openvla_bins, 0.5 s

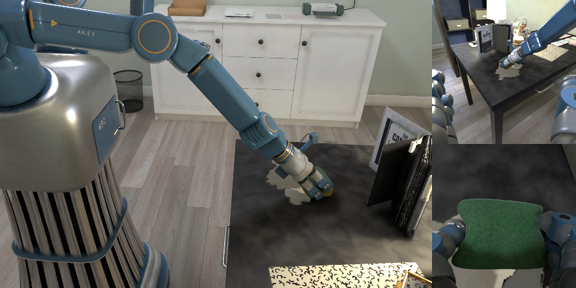R 253 91 934, 71 56 43, 19 44 -88, 71, tips 0 -48 116, 15 45 117, -15 46 117. L -85 -272 1090, 76 45 -47, -63 33 -70, 115, tips 0 72 116, 15 -71 117, -15 -71 117. Camera 1357, 0 -85 -53

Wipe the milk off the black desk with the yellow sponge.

76 134 118 128 128 128 124 128 128 128 128 128 128 128 128 128 128 128 128 128 128 128 255 128 128 128 128 128 128 128 128 128
